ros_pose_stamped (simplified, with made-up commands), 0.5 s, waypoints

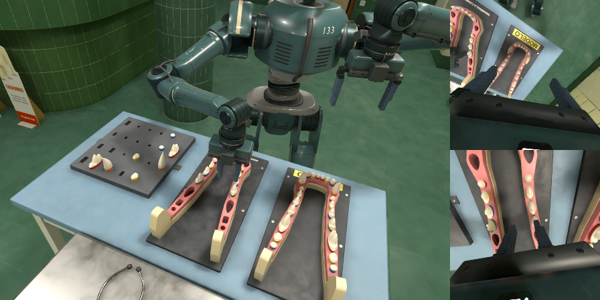R 478 -199 84, 0 0 -100, 18 98 0, 36. L 417 101 320, 0 0 -100, 0 100 0, 110. Base. Camera 1074 -199 677, -76 -2 -64, -8 99 6
right_pose: {position: {x: 0.4779, y: -0.1992, z: 0.0843}, orientation: {x: -0.089, y: -0.996, z: 0.000, w: 0.001}}
right_gripper: {position: 0.0363}
left_pose: {position: {x: 0.4165, y: 0.1007, z: 0.3199}, orientation: {x: 0.000, y: -1.000, z: 0.001, w: 0.000}}
left_gripper: {position: 0.1100}
base: {forward: 0.0000, left: 0.0000, turn_left: 0.000}

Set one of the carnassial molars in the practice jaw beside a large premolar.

right_pose: {position: {x: 0.3585, y: -0.3430, z: 0.0777}, orientation: {x: -0.136, y: -0.991, z: 0.000, w: 0.000}}
left_pose: {position: {x: 0.4165, y: 0.1003, z: 0.3201}, orientation: {x: 0.000, y: -1.000, z: 0.000, w: 0.000}}
base: {forward: -0.0001, left: 0.0000, turn_left: 0.000}
